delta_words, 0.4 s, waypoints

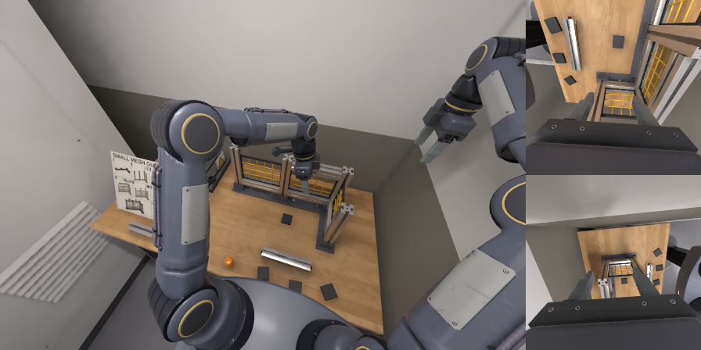R 447 348 401, 0 100 0, -30 0 -95, 70. L 158 517 421, 24 97 -8, 30 0 95, 70. Base. Camera 839, 0 75 66, 100 0 0

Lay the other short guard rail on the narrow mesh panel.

R left 1 up 1 near 1 tipaway 0 L left 145 down 37 near 11 tipaway 1 tipleft 3 B500500500
